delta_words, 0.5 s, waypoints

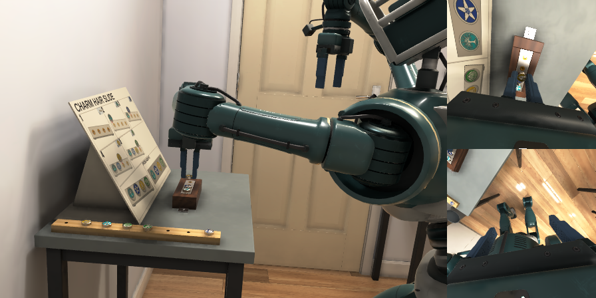R 278 51 1031, 0 100 0, 58 0 81, 110. L -71 309 1001, 0 100 0, 100 0 -4, 18. Base. Camera 1178, 1 23 97, 100 -7 0

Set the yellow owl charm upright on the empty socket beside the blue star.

R right 1 tipaway 0 L down 14 away 8 ccw 1 close 18 B499500500
